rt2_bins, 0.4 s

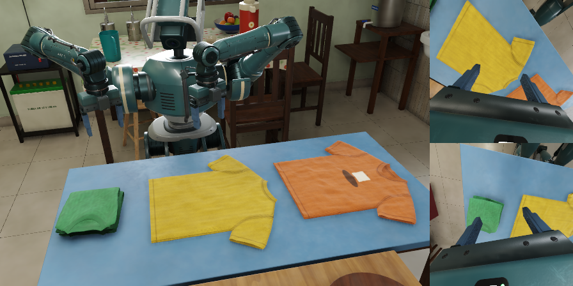R 325 -272 1035, 0 -1 -100, -37 93 0, 89. L 362 47 1036, 0 0 -100, -49 87 0, 88. Base. Camera 1388 -120 1578, -84 15 -52, 20 98 -4

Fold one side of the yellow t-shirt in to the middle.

0 129 152 109 129 128 164 63 111 142 107 128 127 176 63 128 128 128
